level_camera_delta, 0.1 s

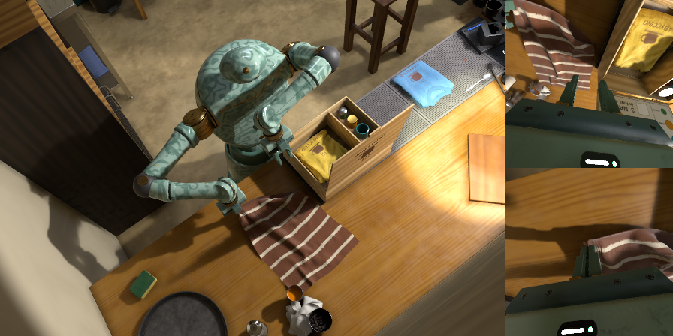R -302 1587 590, 3 100 -2, 80 -1 60, 3. L -88 1384 713, 19 95 -25, 80 -1 60, 37. Base. Camera 1650, -13 89 44, 99 15 0

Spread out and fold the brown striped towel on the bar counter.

R486490523508500506499 L500500500 B500500500
